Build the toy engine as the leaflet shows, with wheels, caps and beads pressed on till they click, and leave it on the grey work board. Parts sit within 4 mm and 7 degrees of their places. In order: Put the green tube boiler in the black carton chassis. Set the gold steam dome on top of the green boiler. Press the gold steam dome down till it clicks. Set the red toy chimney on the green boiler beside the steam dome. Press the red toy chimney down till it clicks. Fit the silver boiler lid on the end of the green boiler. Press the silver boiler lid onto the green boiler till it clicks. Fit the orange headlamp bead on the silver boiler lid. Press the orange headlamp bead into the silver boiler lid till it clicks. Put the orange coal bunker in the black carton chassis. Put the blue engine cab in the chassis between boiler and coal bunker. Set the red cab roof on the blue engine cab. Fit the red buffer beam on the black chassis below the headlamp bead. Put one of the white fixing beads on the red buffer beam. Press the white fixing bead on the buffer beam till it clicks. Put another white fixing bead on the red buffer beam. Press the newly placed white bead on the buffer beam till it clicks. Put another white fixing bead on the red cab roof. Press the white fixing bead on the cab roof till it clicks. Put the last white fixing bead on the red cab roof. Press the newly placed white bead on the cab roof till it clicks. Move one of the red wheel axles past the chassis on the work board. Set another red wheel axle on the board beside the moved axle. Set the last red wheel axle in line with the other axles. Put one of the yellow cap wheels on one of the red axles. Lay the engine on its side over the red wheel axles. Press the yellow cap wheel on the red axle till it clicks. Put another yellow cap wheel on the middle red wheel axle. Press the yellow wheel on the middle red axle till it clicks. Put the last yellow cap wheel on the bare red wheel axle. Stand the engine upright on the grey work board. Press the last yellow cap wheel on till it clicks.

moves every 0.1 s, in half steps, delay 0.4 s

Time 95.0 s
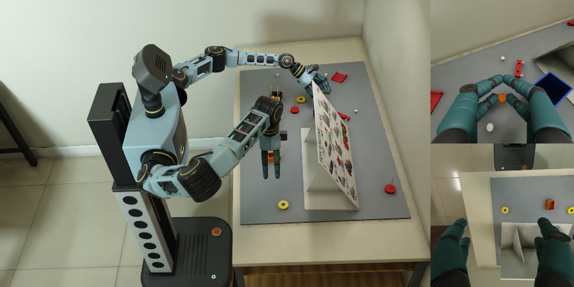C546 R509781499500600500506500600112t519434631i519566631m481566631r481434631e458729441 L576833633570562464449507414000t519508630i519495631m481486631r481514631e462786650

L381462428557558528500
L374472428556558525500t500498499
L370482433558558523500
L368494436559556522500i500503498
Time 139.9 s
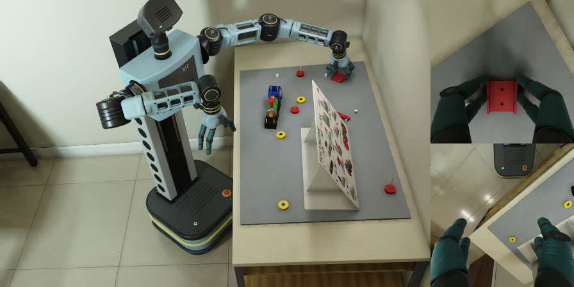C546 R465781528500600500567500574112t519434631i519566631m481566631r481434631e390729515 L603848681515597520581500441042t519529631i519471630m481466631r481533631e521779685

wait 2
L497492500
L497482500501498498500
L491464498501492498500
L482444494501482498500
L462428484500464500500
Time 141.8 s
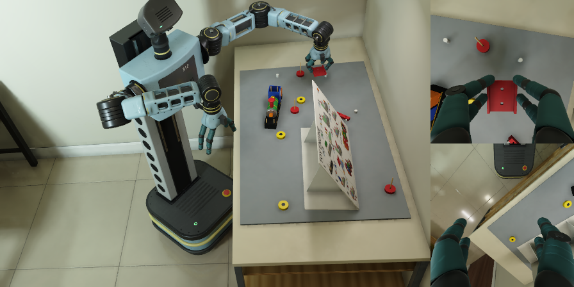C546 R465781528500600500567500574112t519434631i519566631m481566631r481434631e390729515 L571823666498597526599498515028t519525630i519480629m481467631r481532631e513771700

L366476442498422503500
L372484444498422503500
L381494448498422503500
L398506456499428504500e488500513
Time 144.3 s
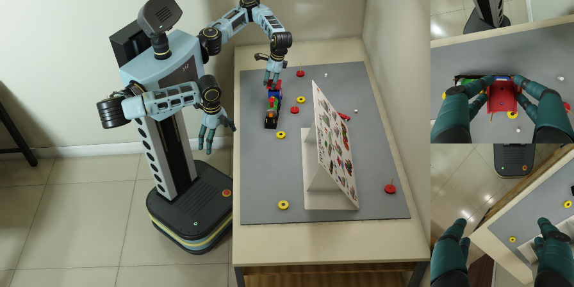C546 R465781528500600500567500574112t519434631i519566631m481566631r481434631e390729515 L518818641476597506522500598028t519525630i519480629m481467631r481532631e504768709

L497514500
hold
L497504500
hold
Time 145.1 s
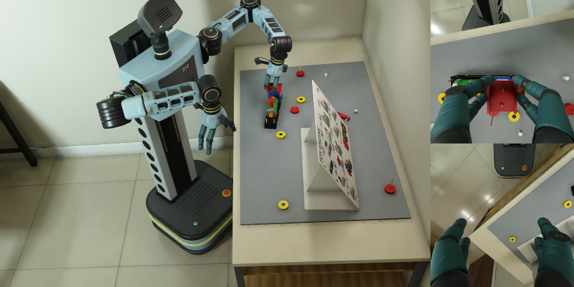C546 R465781528500600500567500574112t519434631i519566631m481566631r481434631e390729515 L518822641476597506523499597028t519525630i519480629m481467631r481532631e504768709

Lt500509501i500487502m500501500r500499500
Lt500513501i500483502m500495500r500505500
Lt500511501i500485501m500494500r500506500
Lm500494500r500506500
Lm500497500r500503500
Lt500501500m500499500
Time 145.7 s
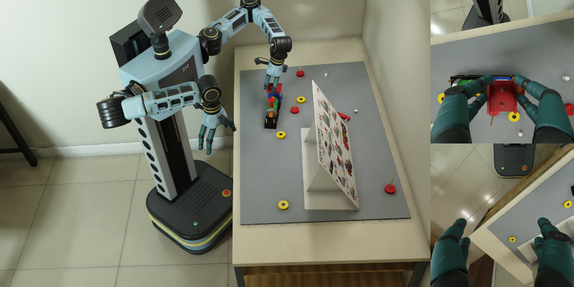C546 R465781528500600500567500574112t519434631i519566631m481566631r481434631e390729515 L518823641476597506523499597035t519527630i519476630m481467631r481533631e504768709

hold
hold
L498492499
L498484499
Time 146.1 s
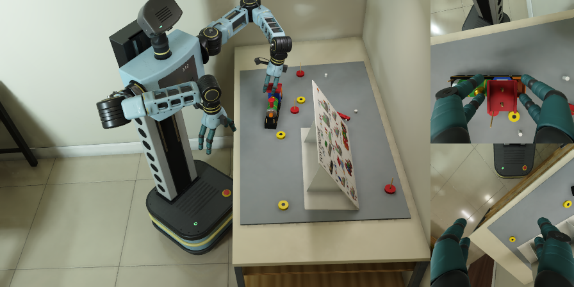C546 R465781528500600500567500574112t519434631i519566631m481566631r481434631e390729515 L518823641477597506523499597060t519538631i519462631m481461631r481539631e504768709

L501472498500506500500
L508464496500516500500t500506500i500494500m500494500r500506500
L526464489500534500500t500509500i500491500m500492500r500508500
L546474482498552499500r500508500
L569490474498566499500
L584502468498574499500t500501500
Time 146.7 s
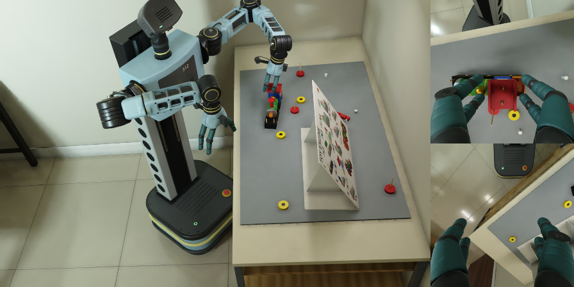C546 R465781528500600500567500574112t519434631i519566631m481566631r481434631e390729515 L519821641477597506523499597061t519539631i519462631m481461631r481539631e504768709

L598514463500578497500
L604520461500580497500
L610526460500580497500
L612528461500578497500e542510424
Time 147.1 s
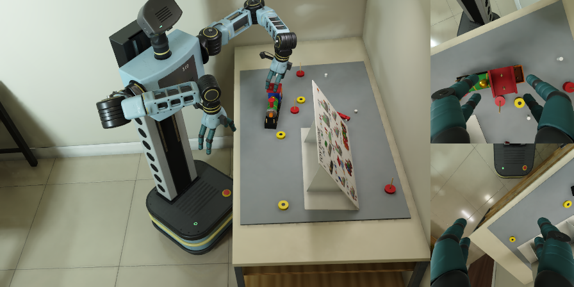C546 R465781528500600500567500574112t519434631i519566631m481566631r481434631e390729515 L525816638479597511546500589077t519547631i519454631m481454631r481546631e510769704

L612530461498576496500
L612532461498576496500
L612532461498576496500
L612536461498576496500
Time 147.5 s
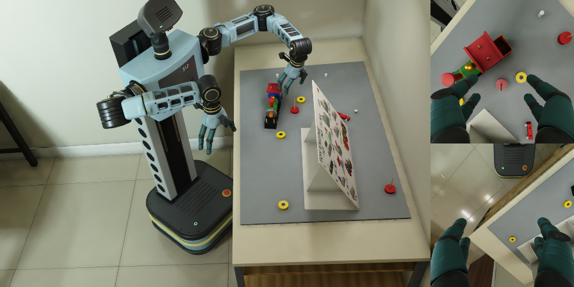C546 R465781528500600500567500574112t519434631i519566631m481566631r481434631e390729515 L542819633485597518580501560078t519547631i519453631m481453631r481547631e518772692

L612538461498578496500
L612540461498578496500
L610542463498580496500
L604542465498580496500
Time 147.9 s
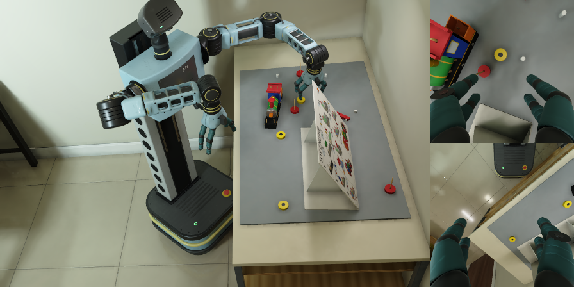C546 R465781528500600500567500574112t519434631i519566631m481566631r481434631e390729515 L561824626493597522598502522078t519547631i519453631m481453631r481547631e524773679

L590542470498576496500
L572540477498570496500
L551534486499556494500
L532526491499542494500
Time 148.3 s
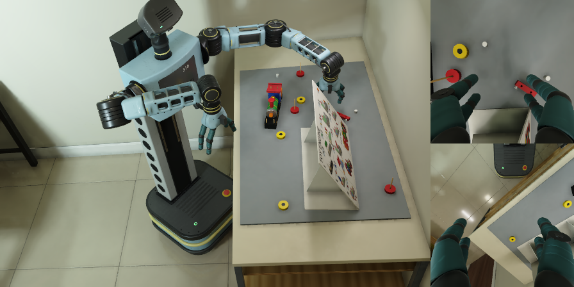C546 R465781528500600500567500574112t519434631i519566631m481566631r481434631e390729515 L580831620502598521598502479078t519547631i519453631m481453631r481547631e527775666

hold
L506506499
hold
hold
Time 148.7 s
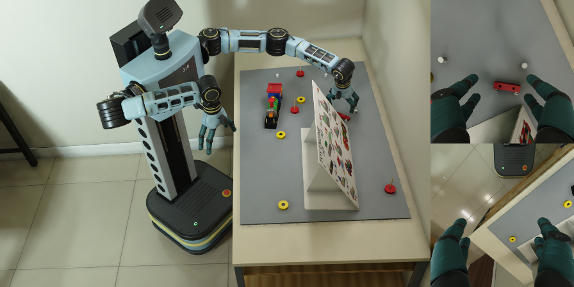C546 R465781528500600500567500574112t519434631i519566631m481566631r481434631e390729515 L593838616510598518582502443078t519547631i519453631m481453631r481547631e527777654

hold
hold
hold
L497508500500502500500
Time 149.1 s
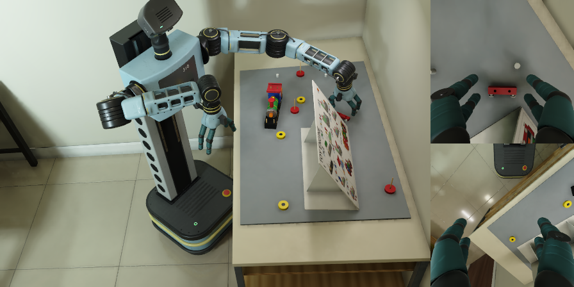C546 R465781528500600500567500574112t519434631i519566631m481566631r481434631e390729515 L595840615514598516576500435078t519547631i519453631m481453631r481547631e527778653

L496518502
L496534502499502502500
L496542502t500495500i500506500m500506500r500494500
L496538502t500489500i500512500m500512500r500488500
L497526500t500489500i500512500m500512500r500488500
L496514499t500489500i500511500m500511500r500489500
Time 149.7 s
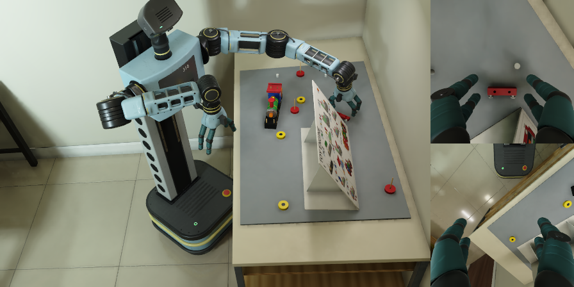C546 R465781528500600500567500574112t519434631i519566631m481566631r481434631e390729515 L595841615514598516575500434078t519547631i519453631m481453631r481547631e527779653

Lt500499500i500504500m500504500r500496500
Lt500498499i500507499m500509499r500491499
Lt500496499i500509499m500514499r500486499
Li500509499
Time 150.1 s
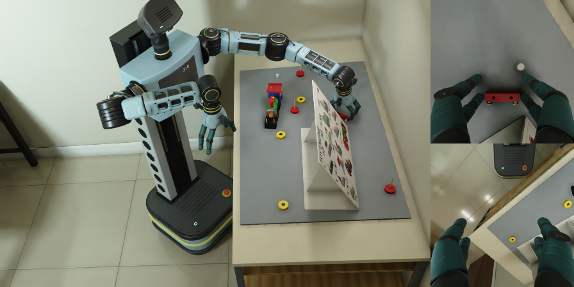C546 R465781528500600500567500574112t519434631i519566631m481566631r481434631e390729515 L595847615513598515575500434061t519538631i519462631m481461631r481539631e527781652

Lm500513498r500487498
hold
hold
hold
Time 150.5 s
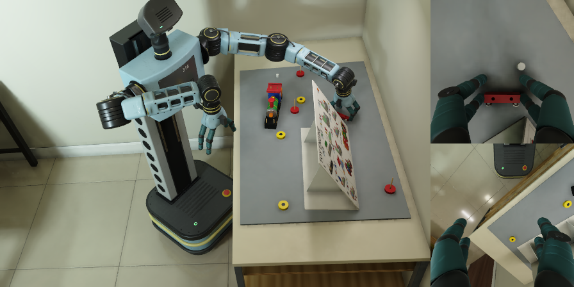C546 R465781528500600500567500574112t519434631i519566631m481566631r481434631e390729515 L595848615513598515575500434048t519534631i519469630m481462631r481538631e527782652

L496492502r500487499
L496482502
L492462507497498500500
L486442509494494501500
L468424519489488502500
L449412524486482502500
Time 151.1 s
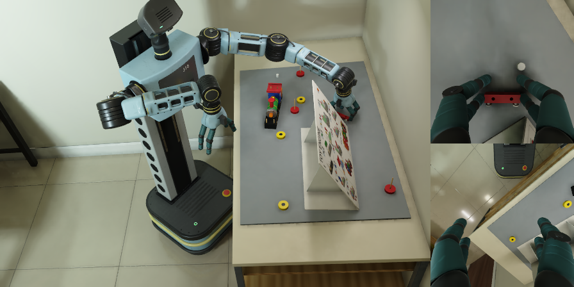C546 R465781528500600500567500574112t519434631i519566631m481566631r481434631e390729515 L595848615513598515575500434039t519530630i519475630m481463631r481538631e527781652

L424410528484476501500
L402416527487474500500
L383426520492474501500
L372434511496474499500
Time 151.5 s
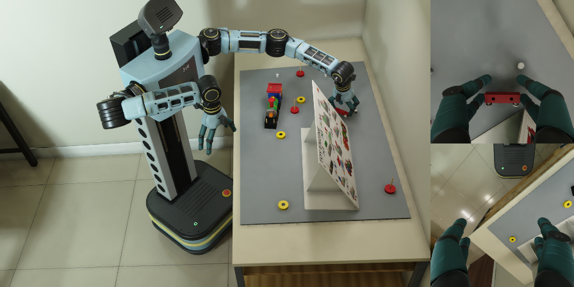C546 R465781528500600500567500574112t519434631i519566631m481566631r481434631e390729515 L594840616513598513577499436039t519530630i519475630m481463631r481538631e527778658

L360442503500476500500
L354448498501476498500
L350456493506476499500
L348462489507478500500
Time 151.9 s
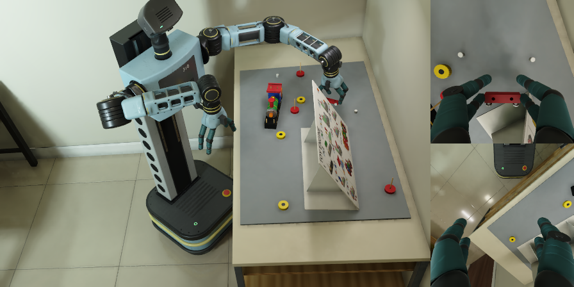C546 R465781529500600500567500574112t519434631i519566631m481566631r481434631e390729515 L580827620512599507584493447039t519530630i519475630m481463631r481538631e525774676

L349470484509478502500e504488498
L352480481509480502500
L356494475509480504500
L364510471509482504500
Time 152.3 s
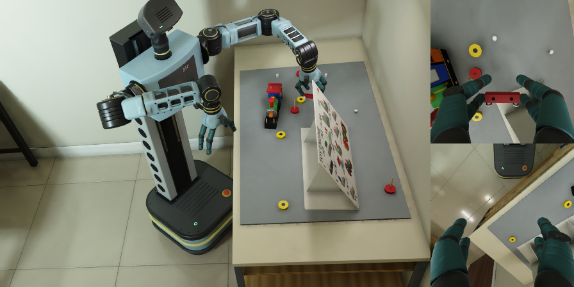C546 R465781528500600500567500574112t519434631i519566631m481566631r481434631e390729515 L558818620514599508591491459039t519530630i519475630m481463631r481538631e522772686

L381536466510484507500
L401560466508488509500
L433576470504492511500
L462580477503496510500
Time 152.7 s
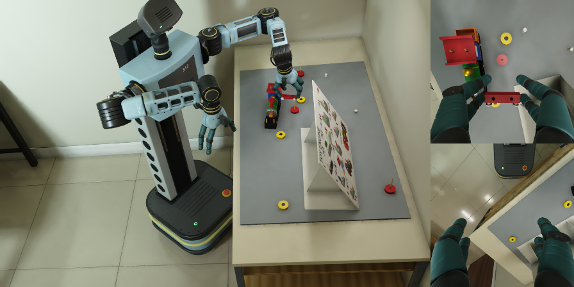C546 R465781528500600500567500574112t519434631i519566631m481566631r481434631e390729515 L534814617513598514595492469039t519530630i519475630m481463631r481538631e522771685

L484564485500498507500
L494544491
L498524496
L498510499499500502500
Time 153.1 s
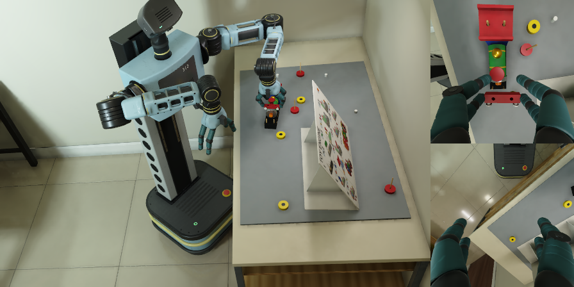C546 R465781528500600500567500574112t519434631i519566631m481566631r481434631e390729515 L517822611508598520597497476039t519530630i519475630m481463631r481538631e525774676

hold
hold
hold
hold
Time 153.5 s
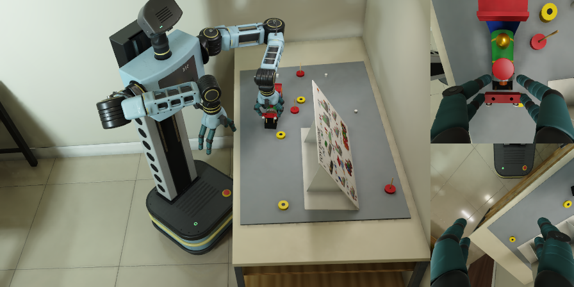C546 R465781528500600500567500574112t519434631i519566631m481566631r481434631e390729515 L515831609505598520597500477039t519530630i519475630m481463631r481538631e525777673

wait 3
L499498502
L499498504
L501502506501500498500
L501508508
L501512506
L499514504
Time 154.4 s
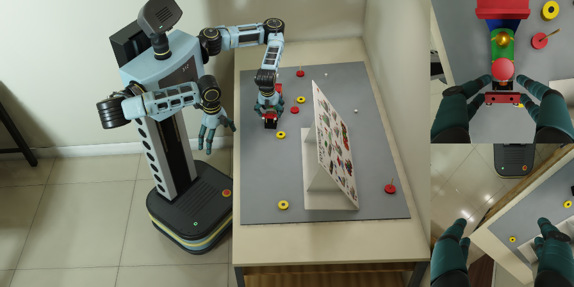C546 R465781528500600500567500574112t519434631i519566631m481566631r481434631e390729515 L515831609504598520597500477039t519530630i519475630m481463631r481538631e525777674

L499516502
L497518500
L497520500
L497522500
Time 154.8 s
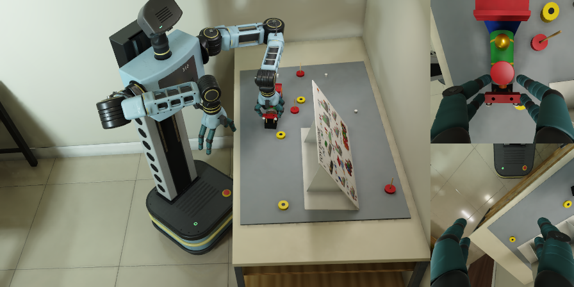C546 R465781528500600500567500574112t519434631i519566631m481566631r481434631e390729515 L516833610505598520597500477039t519530630i519475630m481463631r481538631e525778674

L499522502
L499522502
L500520500m500512499
L498516499
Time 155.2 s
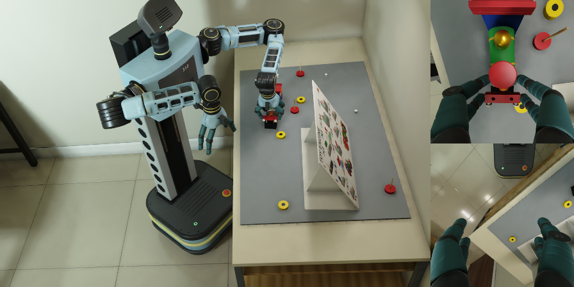C546 R465781528500600500567500574112t519434631i519566631m481566631r481434631e390729515 L516836610505598521597500477039t519530630i519475630m481463631r481538631e525779674

Li500504499r500488499
hold
hold
L499500502
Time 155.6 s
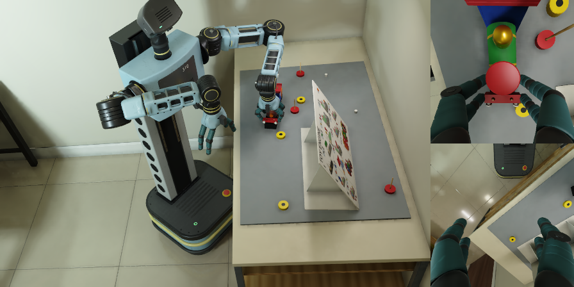C546 R465781528500600500567500574112t519434631i519566631m481566631r481434631e390729515 L516839610505598521597500477044t519532631i519472630m481463631r481538631e525780674

hold
hold
Li500503500
hold
L499502502
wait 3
Li500502499m500509499r500491499
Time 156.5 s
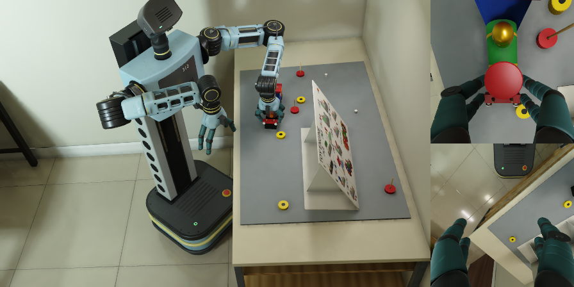C546 R465781528500600500567500574112t519434631i519566631m481566631r481434631e390729515 L516840610505598520597500477043t519532631i519473630m481463631r481538631e525780674

Lt500499500i500501500m500503500r500497500
Lt500501500i500499500m500499500r500501500
Lt500504500i500497500m500497500r500503500
Lt500506500i500495500m500495500r500505500
Lt500515501i500479501m500485500r500515500
L499498502t500513500i500481501m500489500r500511500
Lm500495500r500505500
Lr500499500
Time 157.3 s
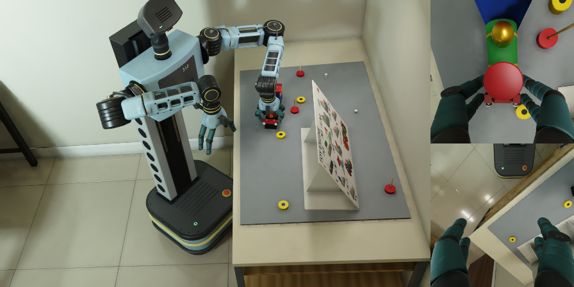C546 R465781528500600500567500574112t519434631i519566631m481566631r481434631e390729515 L516840610505598520597500477045t519533631i519472630m481461631r481540631e525780674

Lt500501500
hold
hold
L497492500
